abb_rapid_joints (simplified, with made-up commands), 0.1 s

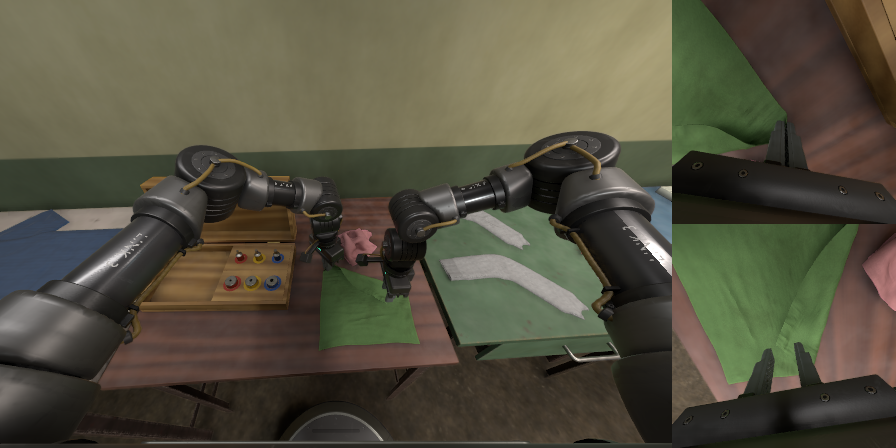R joints 95 19 -117 114 -65 -5 -91, 441 -145 50, 0 0 -100, 100 6 0, 29. L joints 91 -3 -121 72 -60 12 117, 552 27 16, -2 -2 -100, 77 64 -2, 2. Torso joints 750. Base. Head 0 45. Camera 132 0 629, 71 0 -71, 0 -100 0
T_ROB_R: MoveAbsJ [95.4,19.1,-116.8,114.1,-64.7,-5.2,-90.8], v10, fine, tool0;
T_ROB_R: g_MoveTo 29.0;
T_ROB_L: MoveAbsJ [91.2,-3.0,-121.1,71.8,-59.8,11.5,117.4], v10, fine, tool0;
T_ROB_L: g_MoveTo 1.8;
Set_torso [750.5];
Set_base [0.0,0.0,0.0];
Set_head [0.0,44.9];

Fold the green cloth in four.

T_ROB_R: MoveAbsJ [95.6,19.2,-116.6,114.4,-64.9,-4.9,-90.5], v30, fine, tool0;
T_ROB_L: g_MoveTo 0.0;
Set_base [0.1,0.0,0.0];
Set_head [0.1,45.0];
